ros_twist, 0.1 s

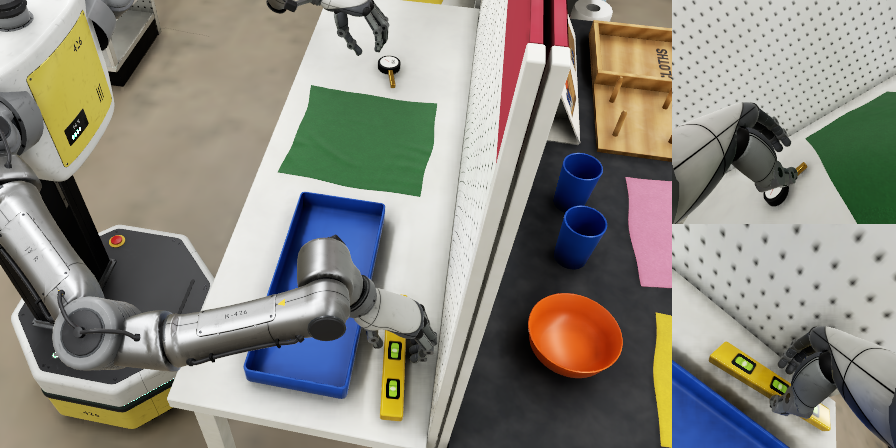R 797 -319 37, 3 0 -100, 99 10 3, 43, tips 14 21 134, 25 80 135, 6 79 135, -11 81 131. L 625 391 102, 41 -15 -90, -91 3 -42, 33, tips 15 -26 134, 25 -75 135, 6 -76 135, -11 -76 131. Base. Camera 812 -878 988, -13 63 -76, 98 20 0

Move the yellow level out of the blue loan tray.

right_twist: {linear: {x: -0.003, y: -0.003, z: -0.035}, angular: {x: 0.00, y: 0.00, z: 0.00}}
right_gripper: {position: 0.029}
right_thumb: {thumb_x: 0.000, thumb_y: 0.000, thumb_z: 0.000}
right_index: {index_x: 0.000, index_y: 0.039, index_z: 0.000}
right_middle: {middle_x: 0.000, middle_y: 0.021, middle_z: 0.000}
right_ring: {ring_x: 0.000, ring_y: 0.023, ring_z: 0.000}
left_twist: {linear: {x: 0.000, y: 0.000, z: 0.000}, angular: {x: 0.00, y: 0.00, z: 0.00}}
left_gripper: {position: 0.034}
left_thumb: {thumb_x: 0.000, thumb_y: 0.000, thumb_z: 0.000}
left_index: {index_x: 0.000, index_y: 0.000, index_z: 0.000}
left_middle: {middle_x: 0.000, middle_y: 0.000, middle_z: 0.000}
left_ring: {ring_x: 0.000, ring_y: 0.000, ring_z: 0.000}
cmd_vel: {linear: {x: 0.000, y: 0.000}, angular: {z: 0.00}}
